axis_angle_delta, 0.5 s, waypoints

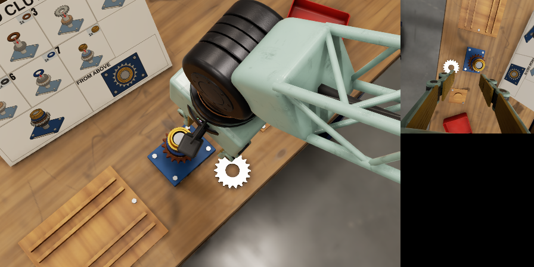R 932 35 217, 15 -6 -99, 99 8 15, 67. Camera 753 228 930, 25 -24 -94, -68 -74 1

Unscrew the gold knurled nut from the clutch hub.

position: 4.7 1.4 -2.5; rotation: 0.13 0.09 -0.99 46.4
